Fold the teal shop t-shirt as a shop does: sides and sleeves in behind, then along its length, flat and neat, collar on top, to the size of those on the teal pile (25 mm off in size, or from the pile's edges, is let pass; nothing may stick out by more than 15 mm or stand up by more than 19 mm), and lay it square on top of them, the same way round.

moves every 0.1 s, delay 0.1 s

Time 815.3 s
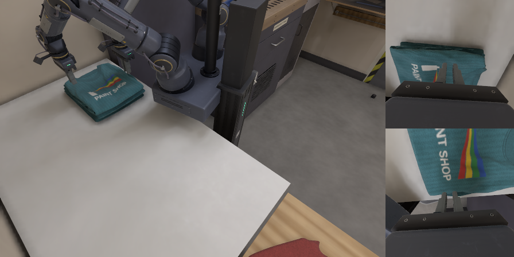C549 R420662483500600500428500569014e467551517 L361662462500600500427500569014e411556424

L500499502
hold
hold
R497503504
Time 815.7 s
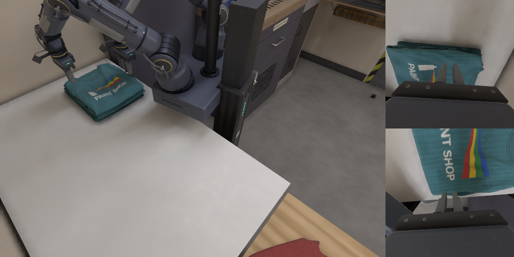C549 R422662481500600500428500569014e468550517 L359662463500600500427500569014e410557425

R493506508
R491509511
R491510511
R492511510
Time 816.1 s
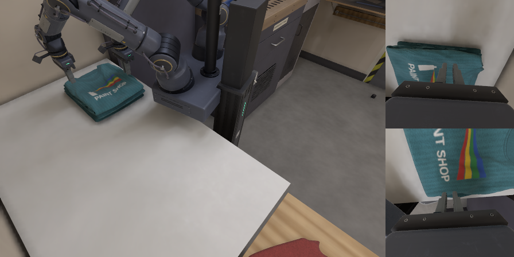C549 R418665485500600500428500569014e466552518 L359662463500600500427500569014e410557425

R493512509
R495512507
R496512505500500500500
R498511504
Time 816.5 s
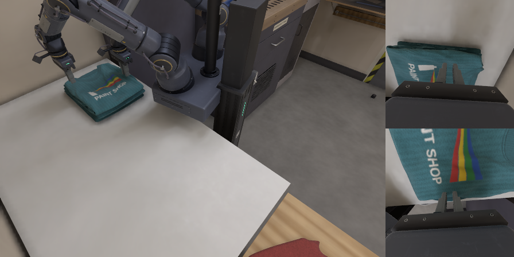C549 R415670488500600500428500569014e462556519 L359662463500600500427500569014e410557425

R500509503
R501506502
R501504501
R502502500
